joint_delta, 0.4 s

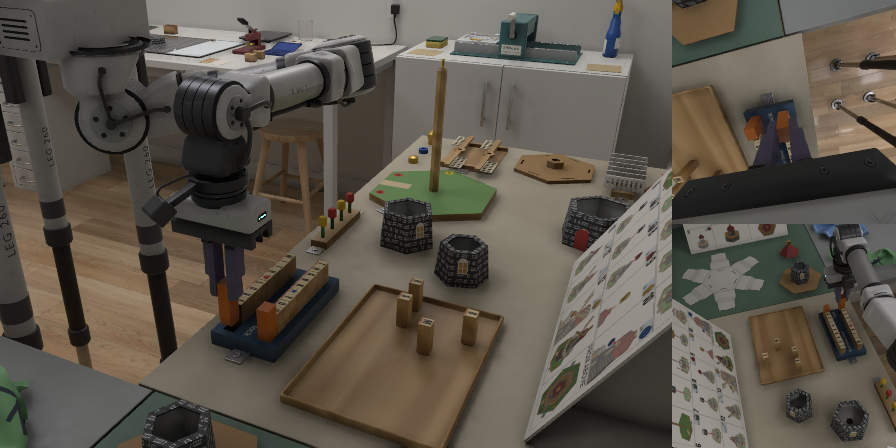R joints -39 99 79 130 76 93 -4, 557 -164 83, 0 0 -100, -100 -4 0, 15. Torso joints 518. Camera 987 -705 495, -41 80 -43, 89 46 0

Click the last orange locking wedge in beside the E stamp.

R501488505477480508520485
